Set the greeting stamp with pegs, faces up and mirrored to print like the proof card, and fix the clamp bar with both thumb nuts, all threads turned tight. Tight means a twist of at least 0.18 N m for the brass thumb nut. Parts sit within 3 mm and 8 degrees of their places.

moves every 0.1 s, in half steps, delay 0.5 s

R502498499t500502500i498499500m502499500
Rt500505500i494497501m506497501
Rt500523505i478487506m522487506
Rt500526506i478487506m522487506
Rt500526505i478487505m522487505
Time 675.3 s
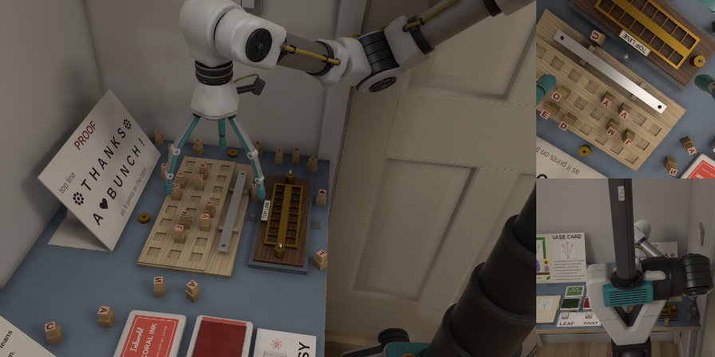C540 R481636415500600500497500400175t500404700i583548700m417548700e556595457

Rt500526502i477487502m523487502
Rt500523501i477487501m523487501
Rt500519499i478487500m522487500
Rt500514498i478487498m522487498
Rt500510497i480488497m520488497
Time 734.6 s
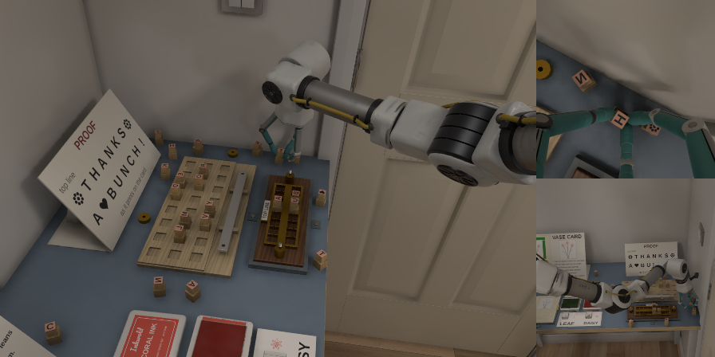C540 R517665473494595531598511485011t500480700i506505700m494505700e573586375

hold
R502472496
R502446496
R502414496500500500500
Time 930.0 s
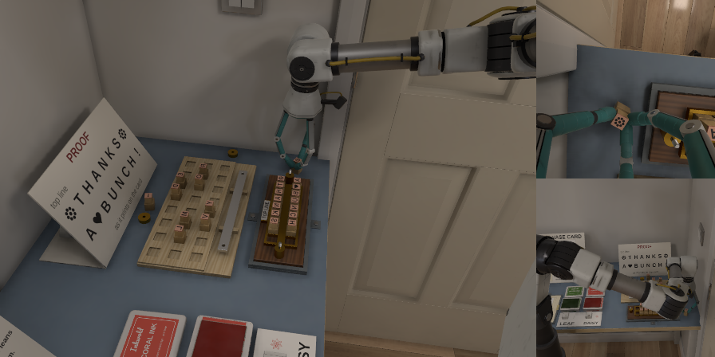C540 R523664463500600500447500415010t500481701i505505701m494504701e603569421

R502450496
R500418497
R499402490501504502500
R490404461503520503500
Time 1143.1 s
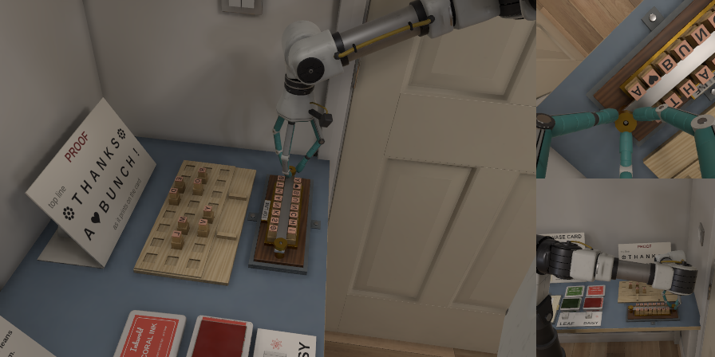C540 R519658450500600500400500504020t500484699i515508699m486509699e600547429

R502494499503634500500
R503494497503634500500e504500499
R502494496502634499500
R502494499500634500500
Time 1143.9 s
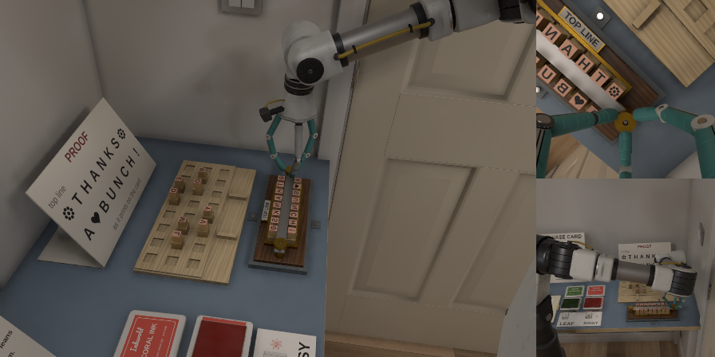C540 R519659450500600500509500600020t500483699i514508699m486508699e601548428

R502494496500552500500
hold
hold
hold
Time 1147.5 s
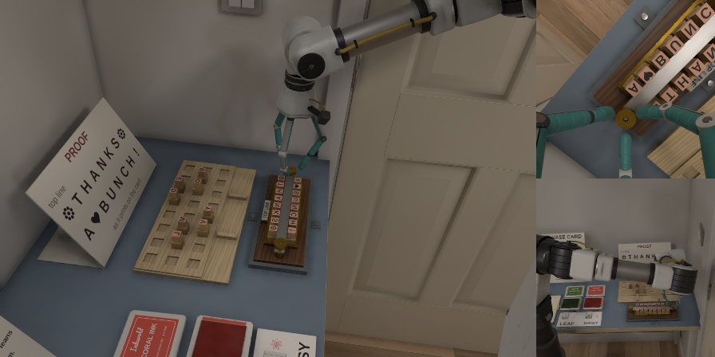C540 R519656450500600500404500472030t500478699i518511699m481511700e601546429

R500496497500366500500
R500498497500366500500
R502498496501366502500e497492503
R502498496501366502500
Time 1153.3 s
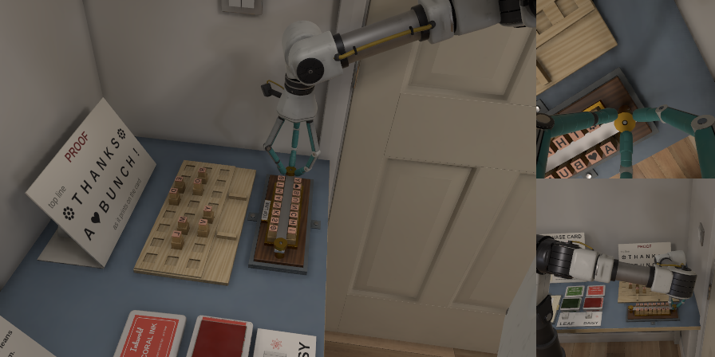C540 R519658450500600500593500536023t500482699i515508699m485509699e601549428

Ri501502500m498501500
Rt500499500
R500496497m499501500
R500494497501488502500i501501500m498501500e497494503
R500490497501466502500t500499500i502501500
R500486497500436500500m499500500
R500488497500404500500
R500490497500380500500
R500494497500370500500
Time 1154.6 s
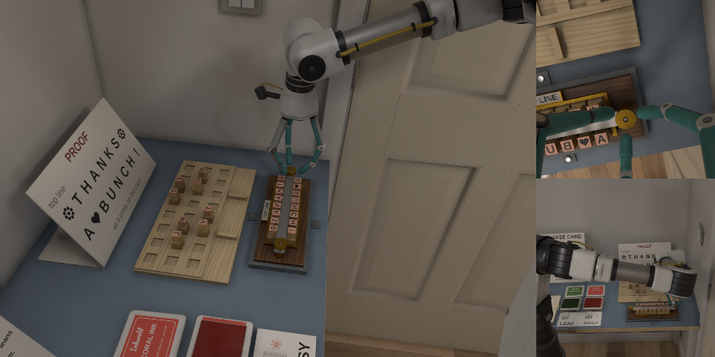C540 R519657450500600500570500571031t500479699i519511699m481511699e602548428

R502498496500366500500
R500498497500366500500
R500498497500366500500
R500498497500366500500
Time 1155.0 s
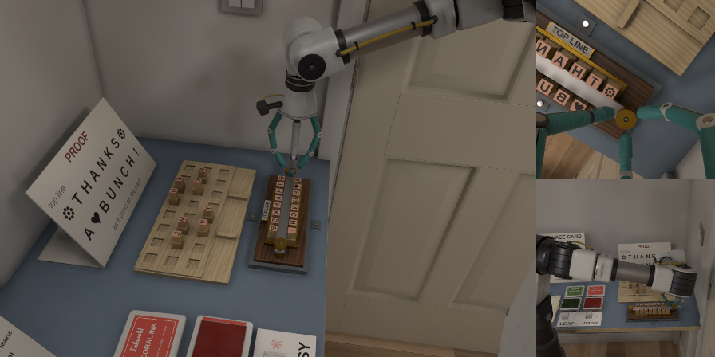C540 R519657450500600500497500600031t500478699i519511699m481511699e602547428

R500496497500366500500e494494502
R500496497500366500500
R500496497500366500500
R500498497500368500500
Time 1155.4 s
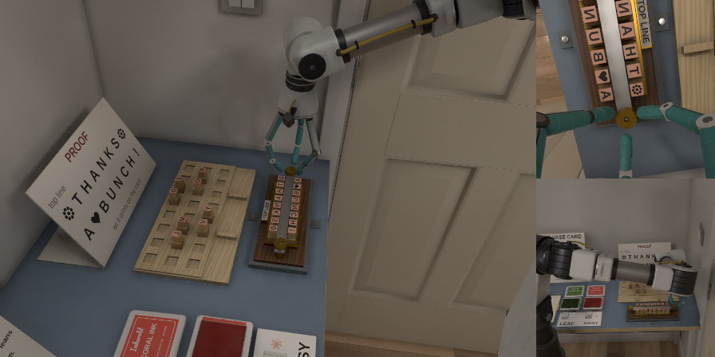C540 R519657450500600500419500558031t500478699i519511699m481511699e601546429

R500498497500368500500
R500496497500366500500
R502496496500366500500
R502496496500366500500e494494502
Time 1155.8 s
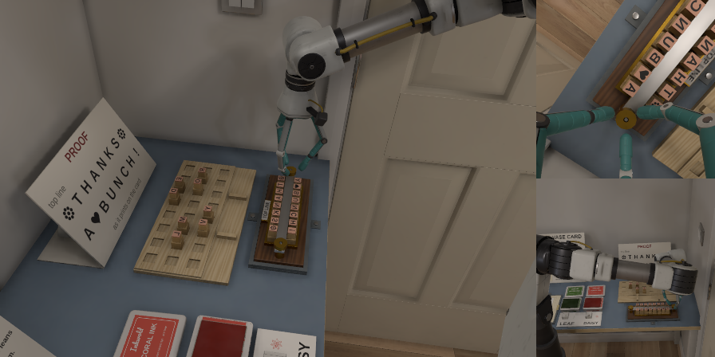C540 R519656450500600500400500491031t500478699i519511699m481511699e601546429

R502498496500366500500
R500498497501366502500
R500498497501366502500
R502496499500366500500
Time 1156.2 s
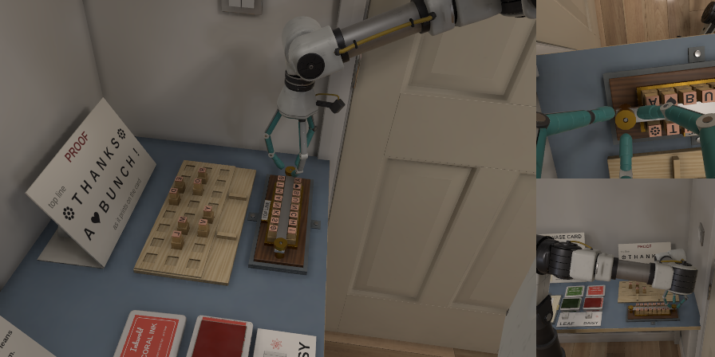C540 R519656450500600499446500416031t500478699i519511699m481511699e601545429

R502496499500366500500
R500496497500366500500e494494502
R502500496501378502500
R502506496501400502500
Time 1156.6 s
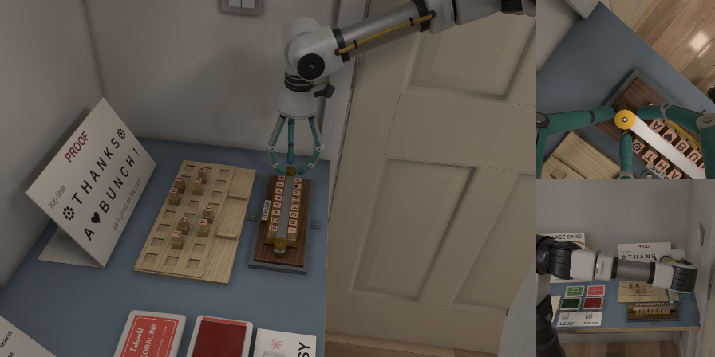C540 R519657450500600500525500403031t500478699i519511699m481511699e600545429

R502510496500432500500
R500506497500464500500
hold
Rt500500501m498501501
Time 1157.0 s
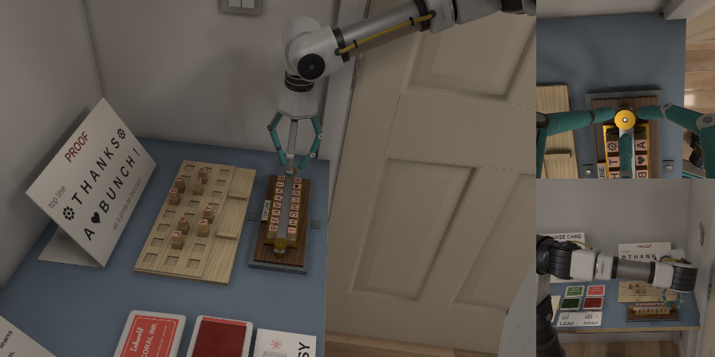C540 R519657450500600500587500450031t500478699i519511699m481511699e600544429

hold
Rm497502501
Rt500505500i496498500m503499501
R500500497t500506500
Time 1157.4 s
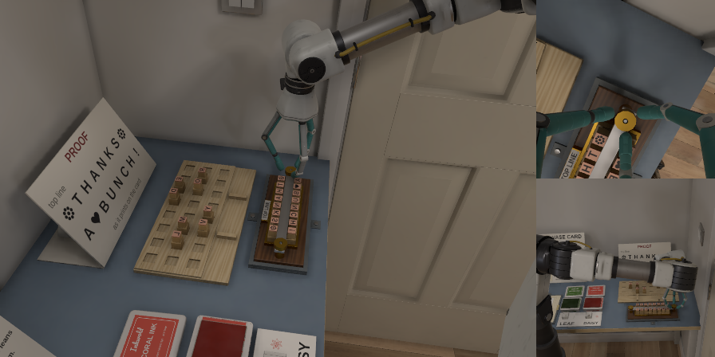C540 R519658450500600500598500478029t500478699i519511699m483510699e600544429

Rt500506500i496498501m503499501
Rt500500499i496497500m505498500
R502498499502512499500i496497500m501500500
R502498499502534499500t500505498i496497498m504497498
R500498497500566500500t500511498i492496497m508495497
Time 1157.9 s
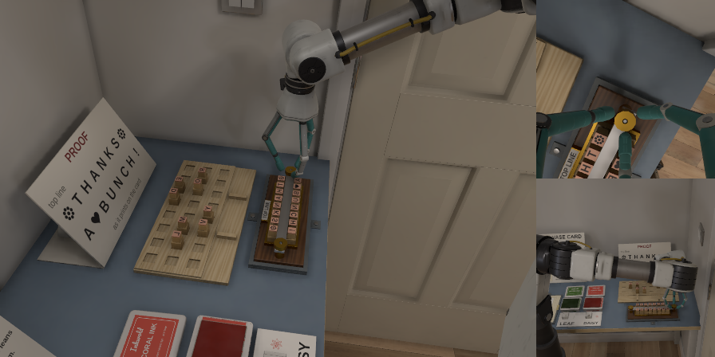C540 R519658450500600500598500479028t500479700i518511699m483509699e600544429

R500498497500600500500t500513497i490496496m512493495
R500498497500622500500t500509498i491497497m509493496
R502498496500632500500m509492496e496500501
R502498496500636500500i490497497m509491497
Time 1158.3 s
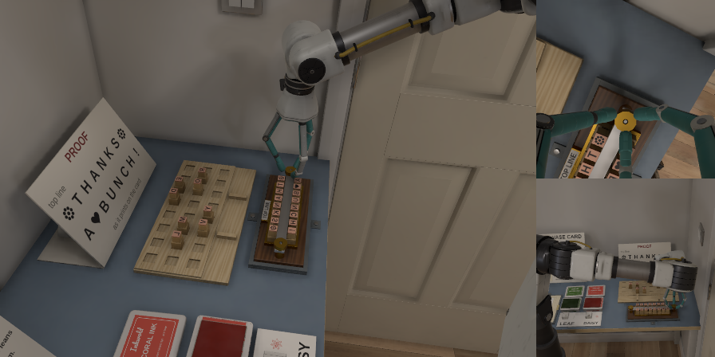C540 R519658450500600500597500477023t500481700i515508700m485508700e600544429

R500496497500636500500t500509497i489497496m510490496
R500496497500636500500t500508498i490498497m509491497
R500496497502636499500t500509498i489497497m511491496
R500498497502638499500t500508498i491497497m509491496
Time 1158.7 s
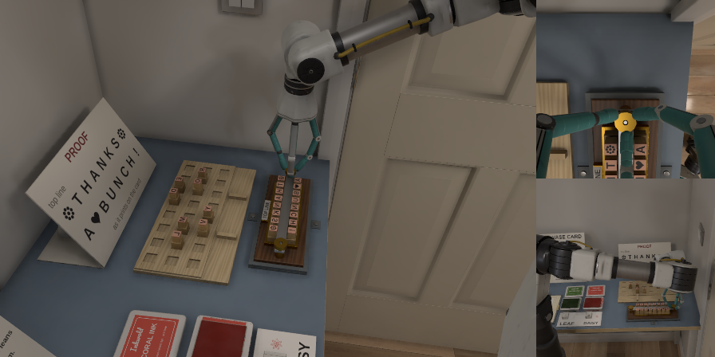C540 R519658450500600500573500432020t500484699i514507699m486509699e600545429

R500498497500638500500t500509497i490496496m511490495
R500498497500636500500t500510497i488495496m512489495e500500500
R500496497500636500500i487495496
R500496497500636500500
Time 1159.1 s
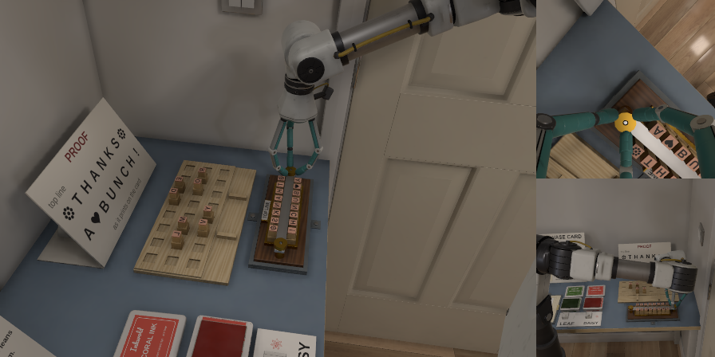C540 R519658450500600500500500400020t500484699i514508699m486509700e600545429

R500496497500636500500t500507498i491498497m508491496
R502496499500636500500t500508498i489497497m509491496
R502496499500636500500t500507498i490497497
R502496499502624499500i491498497
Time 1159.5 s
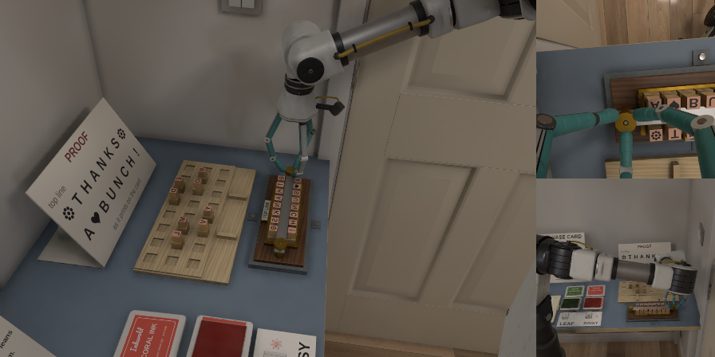C540 R519658450500600499419500441020t500484699i514508699m486509700e600546429

R502496499502604499500t500508498i489497497m510490496e500500500
R502498499500570500500t500509497i487497496m510489495
R502496499501538502500t500510497i485497495m511487495
Ri484498495
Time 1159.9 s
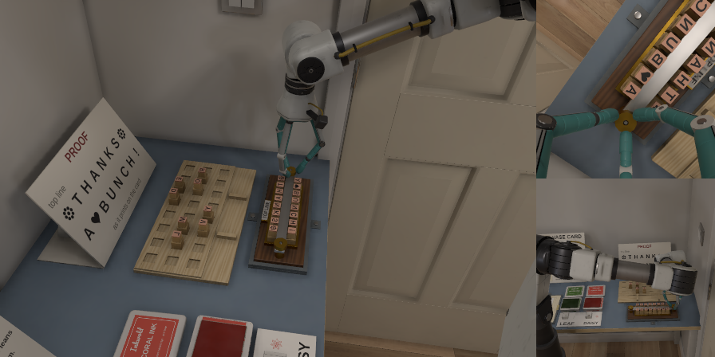C540 R519658450500600499402500519020t500484699i514508699m486509700e601547429

Ri484499495
Rm509487495
hold
Rt500505499i492500498m505493498
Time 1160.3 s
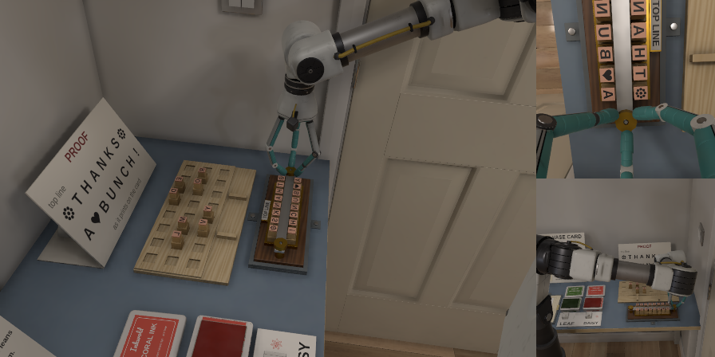C540 R519658450500600499426500568020t500484700i515507700m487509699e601547429

Rt500499500i500500501m501500500
Ri501501500m499500500
Rt500498500i501501500m498501500
R500498497t500498500i501502499m498501500
Rt500498500i501502500m497501500
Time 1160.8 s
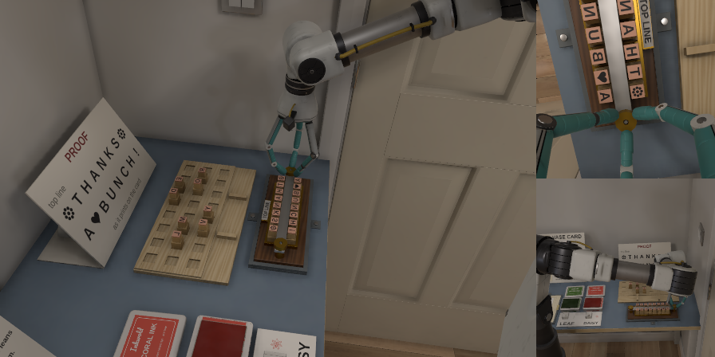C540 R519658450499600500431500572022t500483700i517507700m487510700e601547429

Rt500497500i502503500m497502500
Ri502501500
Ri501501500m498500500
Ri499501500
R500494497500494500500
R500490497500482500500
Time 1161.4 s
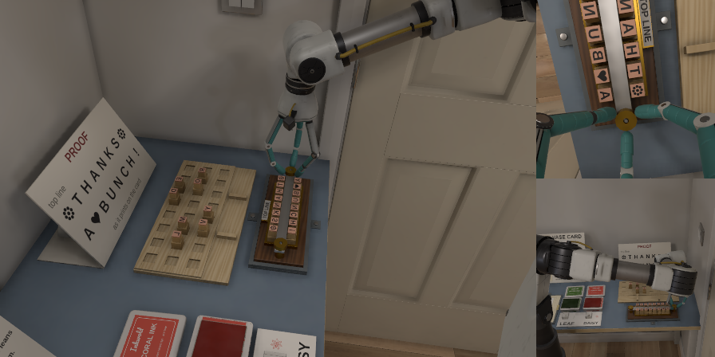C540 R519658450499600500431500572027t500480700i519509700m484511700e601547429

R500488497500464500500
R500488497500446500500
R500494497500440500500
R500500497500446500500
R500506497500462500500
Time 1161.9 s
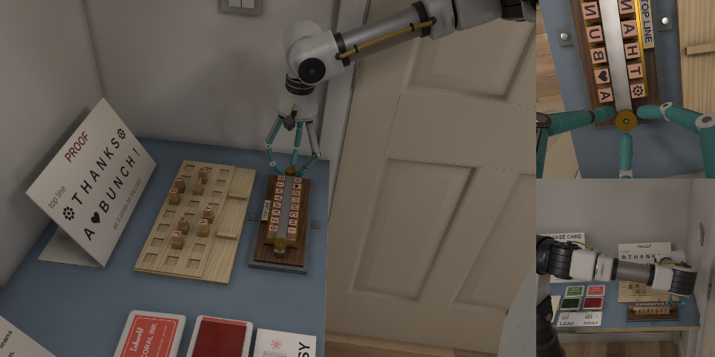C540 R519658450499600500428500570031t500478700i519511700m482511700e601547429

R500510497
R500508497
hold
hold
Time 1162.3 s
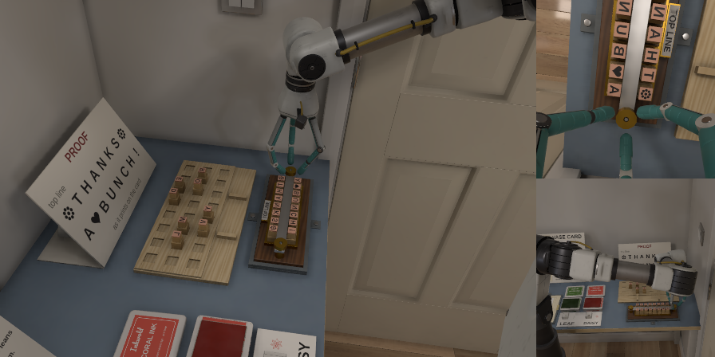C540 R519657450499600500411500546031t500478700i519511700m482511700e601546429

R502498496
hold
hold
Rt500506500i495497500m504497500
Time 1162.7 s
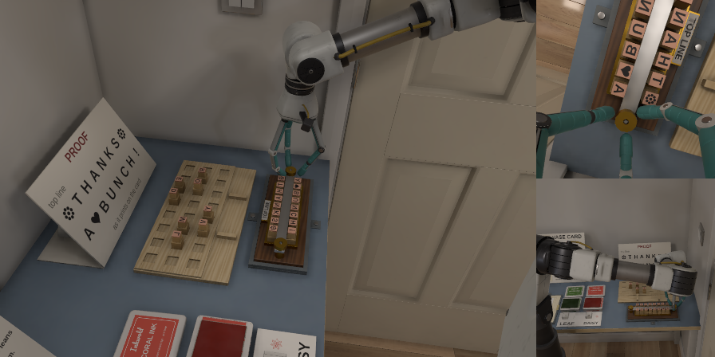C540 R519659450500600499406500535031t500478700i519511700m482511700e601547429

R502496496
Rt500506500i495497500m504497500
Rt500501500i499499500m501499500
R502498496500508500500t500508497i489493496m510494496
R502498496500516500500t500516494i480488491m520489492
R502498496500522500500t500522491i472483487m527485488
R500496497500524500500t500520492
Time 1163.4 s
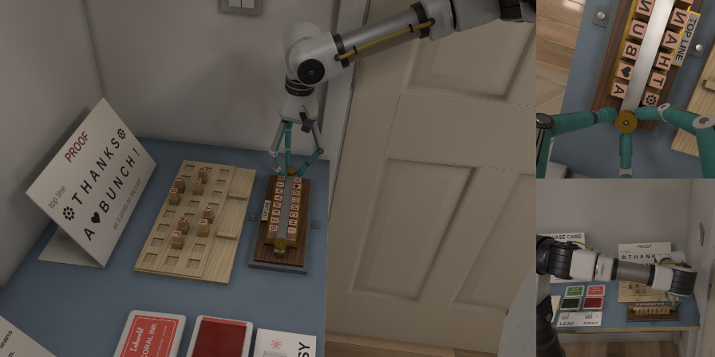C540 R519659450500600500406500535023t500483700i516509700m484509700e601547429

R500496497500524500500
R499496496500524500500i474483488m524484489
R499496496500524500500i473485488m523484489
R499496496502526499500
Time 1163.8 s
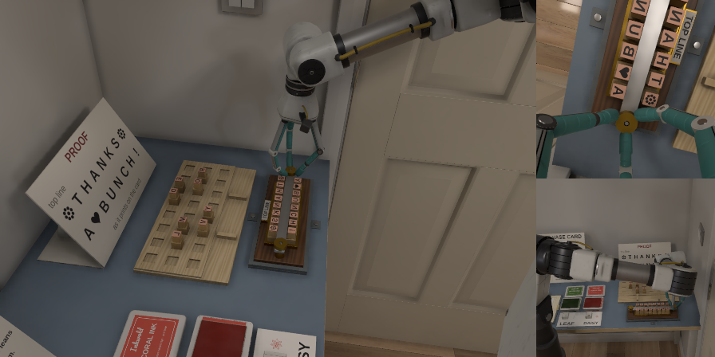C540 R520659450499600499409500542019t500486699i514509700m486509699e601547429

R499496496502526499500i471487488m521483490
R499496496500526500500
R499496496500524500500i469489487m518481490
R500496497500526500500e498494501
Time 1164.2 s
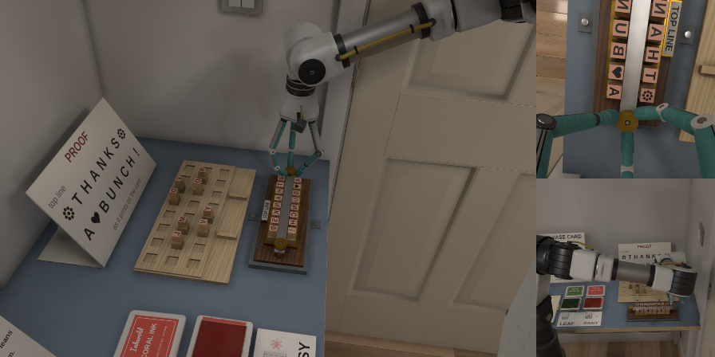C540 R520659450499600499416500555019t500486699i516507700m489510699e601548428

R500496497500526500500i468491488m518479490
R502494499500526500500
R502496499500524500500i469494488m518477489
R502496499502524499500
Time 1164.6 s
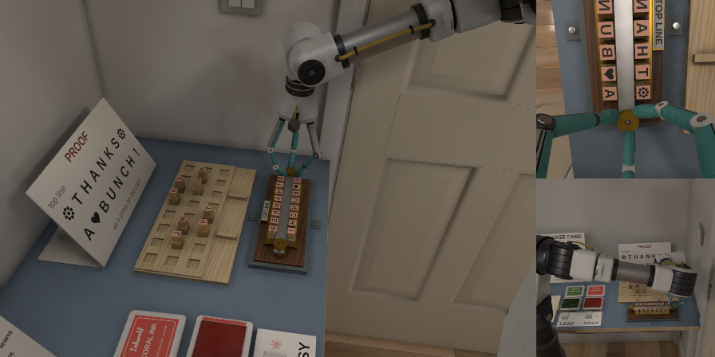C540 R520659450500600499426500567019t500485699i517506700m490511699e601548428

R502496499502526499500t501519493i468496488m517475489
R500496497501526502500t501519493i467498488m516474489
R500496497501518502500t501519493i465499488m515474490
Rt501519493i464500487m514473490
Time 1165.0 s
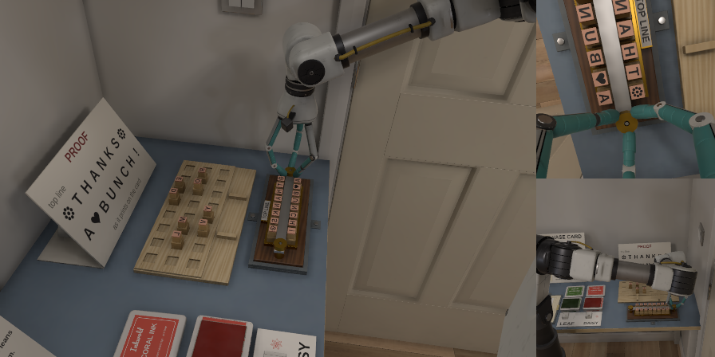C540 R519659450500600499435500576018t500486699i516504699m489512699e601547429

Rt501519493i463501487m513473490
Rt501519494i462502487m513472490
Rt501519494
Rt501514495i473495491m514484493
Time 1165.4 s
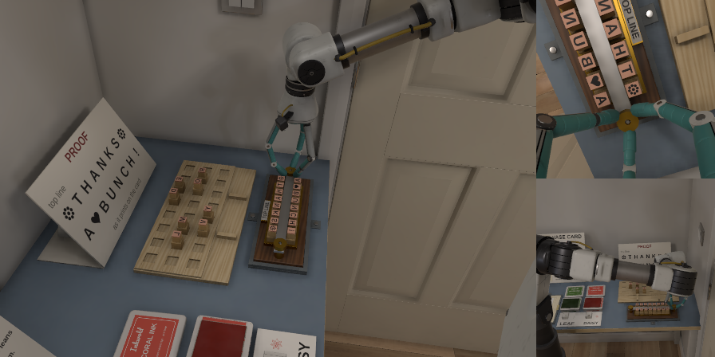C540 R520659450500600500447500584019t500486698i518503699m490511698e601547429

Rt500505498i490500498m504493498
Rt500499500i501500500m500501500
R497496497t500499500i501501500m499501500
Rt500499500i501502500m498501500
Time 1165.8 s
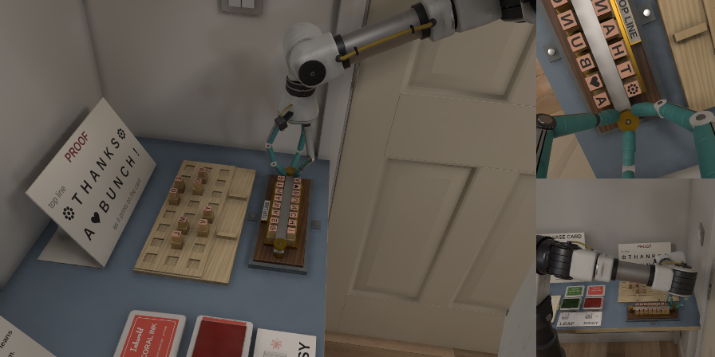C540 R520659450500600500448500585019t500486699i518504699m490510699e601547429

Rt500498500i502503500
Rt500495500i504504500m494502500
Rt500493500i502505500m494501500
Ri500505500m494500500
Ri498504500m496499501
R503498497500498500500
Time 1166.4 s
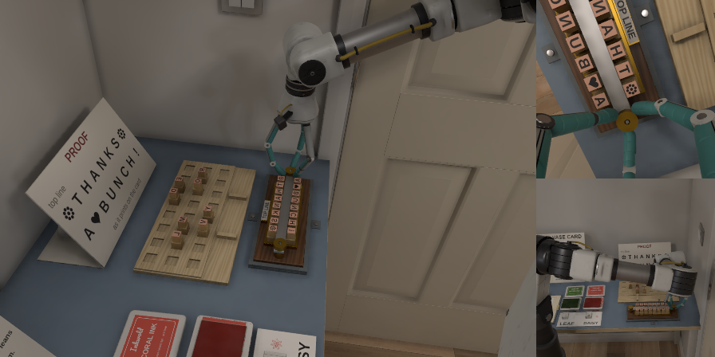C540 R520659450500600500448500586024t500483699i520504700m488513699e601547429

R503496497500482500500t500499501
R502496496500460500500m500499500
R500496497500430500500i500501500
R500498497500412500500
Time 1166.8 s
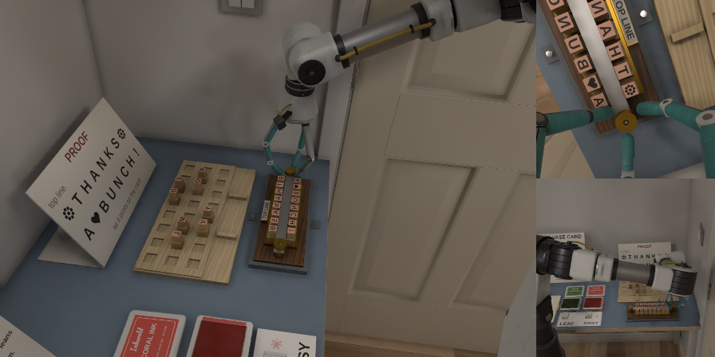C540 R519659450499600500449500586034t500477699i522509700m482513699e601547429

R500498497500414500500
R500498497500430500500
R500496497500458500500
R500496497500480500500
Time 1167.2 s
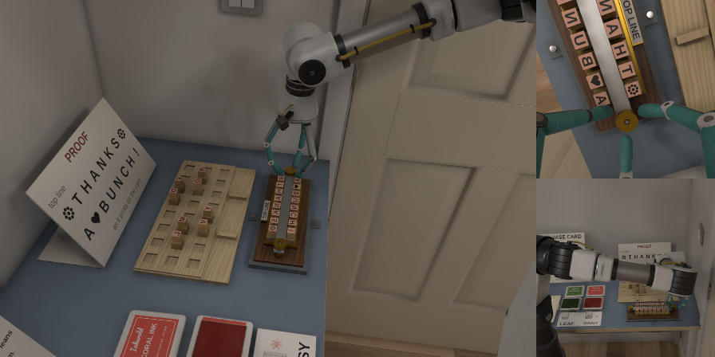C540 R520659450499600500441500580035t500476700i521511700m480513700e601547429

hold
hold
hold
Rt500506500i495497500m505497500
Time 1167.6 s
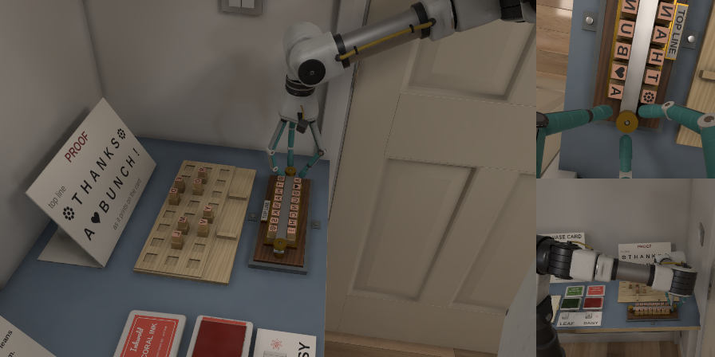C540 R519659450500600500408500539035t500476700i521512700m480512700e601547429

hold
Rt500506500i495497500m505497500
Rt500506500i495497500m505497500
Rt500506500i499499500m505497500
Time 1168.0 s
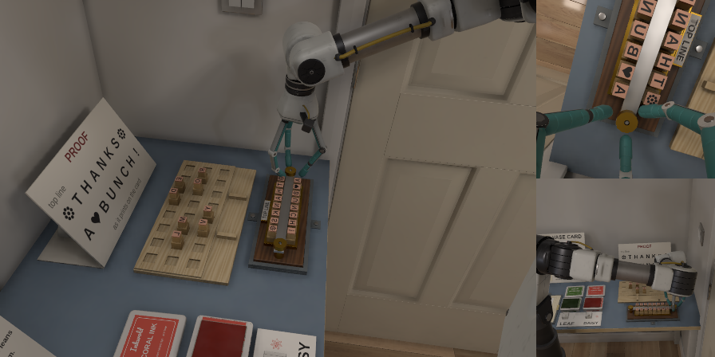C540 R519659450500600499406500534035t500476700i521512700m480512700e601547429

Rt500502499m501500499
Rt500508497i489493496m510494496
Rt500515494i479487491m520488491
Rt500521492i471483487m527484488
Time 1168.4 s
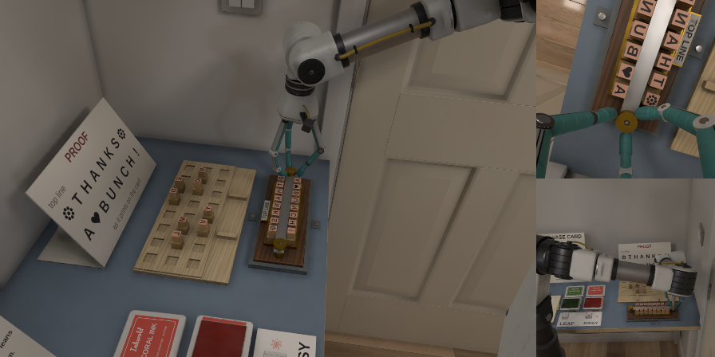C540 R519659450500600499406500535024t500482700i517510700m484509700e601547429

Ri473482487m527486488
hold
Ri474481488
R502496496500504500500m526488489
R502496496500512500500
R502496496500520500500i475480488
R500496497502524499500
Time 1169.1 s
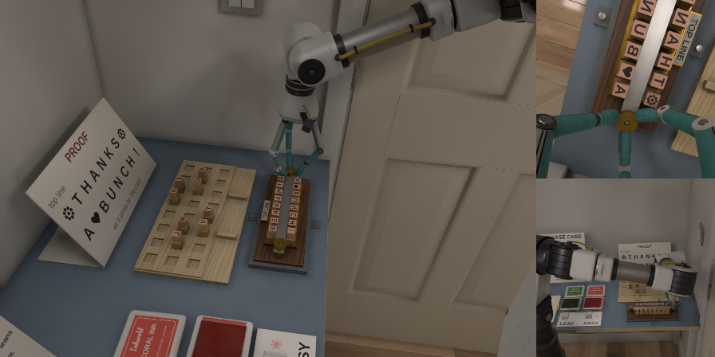C540 R519659450499600499406500535019t500486699i514511700m486507699e601547429

R500496497502524499500
R499496496500524500500
R499496496500524500500i473483488m524486489
R499496496500526500500e496496501
R499496496500526500500i472485488m522484490
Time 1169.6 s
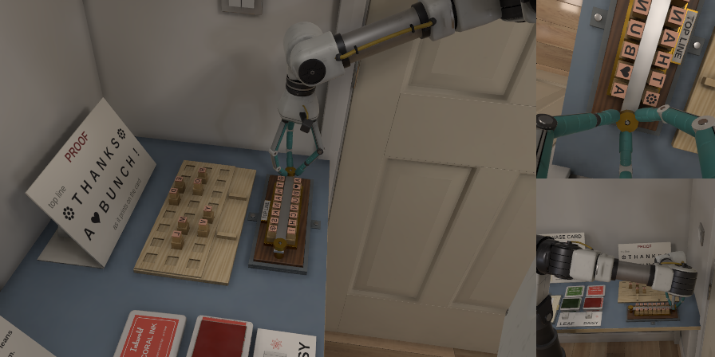C540 R520659450499600499408500540019t500486699i515510700m487508699e601547428

R499496496500524500500i471487488m521483490
R500496494500524500500
R500496494500524500500i468490487m518482490
R499496496500526500500
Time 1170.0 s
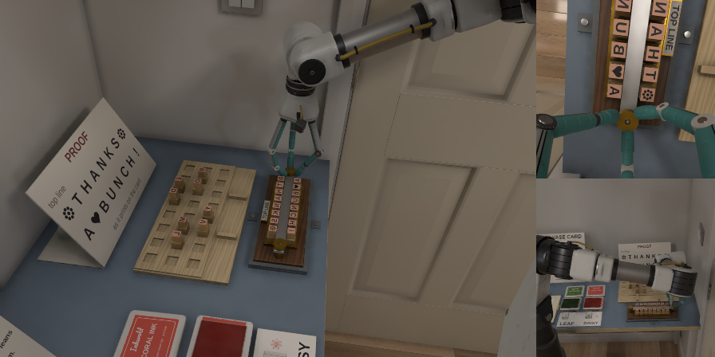C540 R520659450499600500416500555019t500486699i517507700m489510699e601547428

R498496494500526500500i467491487m516479490
R498496494500526500500t501519493i466492487
R498496494500526500500
R498496494500526500500t501519493i465494487m515477490
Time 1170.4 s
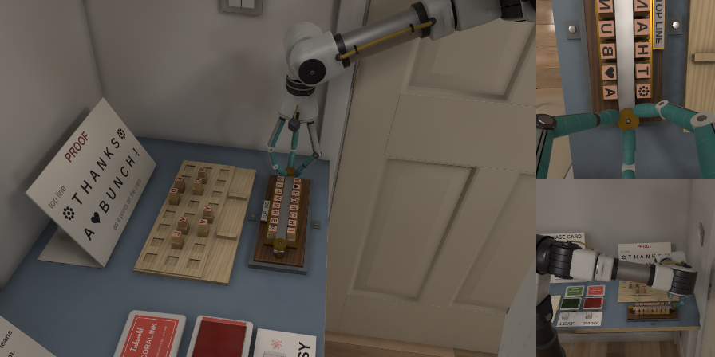C540 R520659450499600500426500567019t500486699i519505700m491511699e601547429

R497496497500526500500
R500496500502522499500t501519493i466495487m517475489
Rt501519493i465497487m516474489
R499496498
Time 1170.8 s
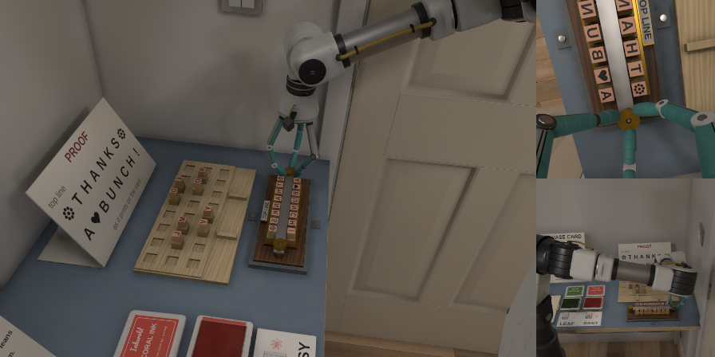C540 R520659450500600499436500577019t500486699i519505700m492511698e601547428

Rt501519493i463499487m514473490
Rt501519493i463500487m514472490
Rt501519493i462501487
Rt501510497i483496495m509489496
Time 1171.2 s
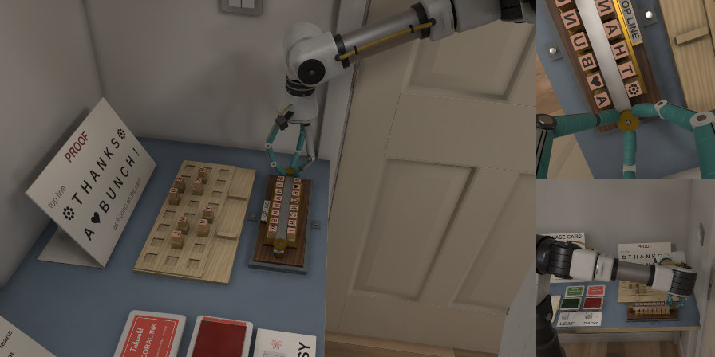C540 R520659450500600499446501584019t500486699i518504699m491511699e601548428

Rt500501500i500499500m501502500
Rt500499500i501500500
Rt500498500i501502500m499502500
Rt500498500i501502500
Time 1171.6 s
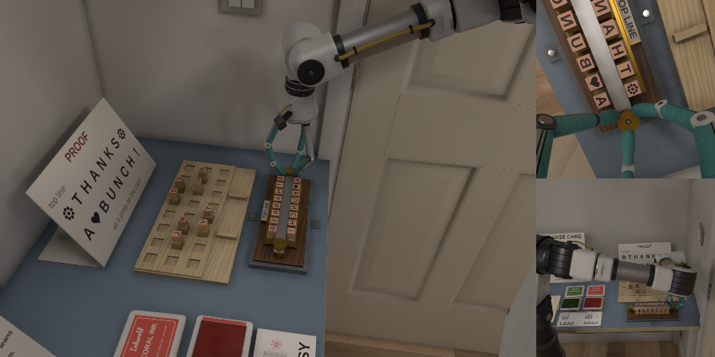C540 R520659450500600500448501585019t500486699i518504699m489509699e601548428

Rt500498500i502503500m498501500
Rt500494500i503505500m494502500
Rt500494500i501505500m493501500
Ri499504500m494500500
hold
